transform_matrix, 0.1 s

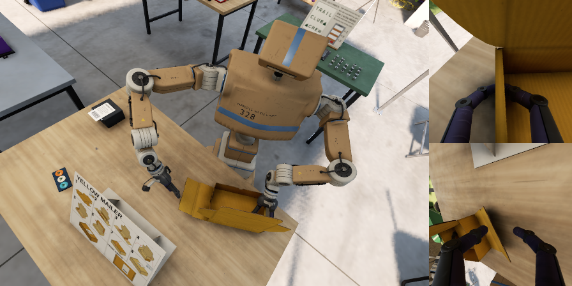R 472 -300 103, 19 47 -86, -46 -74 -50, 45, tips 0 -31 146, 0 31 147. L 492 121 21, 70 -1 -71, 1 -100 2, 4, tips 0 10 143, 0 -11 144. Base. Camera 721 -193 952, -54 2 -84, -20 97 15
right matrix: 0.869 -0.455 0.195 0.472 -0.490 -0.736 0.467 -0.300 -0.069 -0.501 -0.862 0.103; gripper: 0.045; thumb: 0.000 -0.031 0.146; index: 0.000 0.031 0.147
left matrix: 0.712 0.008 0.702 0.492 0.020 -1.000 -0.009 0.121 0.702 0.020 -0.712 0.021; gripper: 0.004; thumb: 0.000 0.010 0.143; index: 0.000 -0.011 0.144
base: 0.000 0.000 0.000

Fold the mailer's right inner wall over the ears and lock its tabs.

right matrix: 0.967 -0.114 0.230 0.474 -0.212 -0.857 0.469 -0.313 0.144 -0.502 -0.853 0.086
left matrix: 0.695 0.008 0.719 0.493 0.017 -1.000 -0.005 0.121 0.719 0.015 -0.695 0.016; gripper: 0.000; thumb: 0.000 0.004 0.141; index: 0.000 0.002 0.139
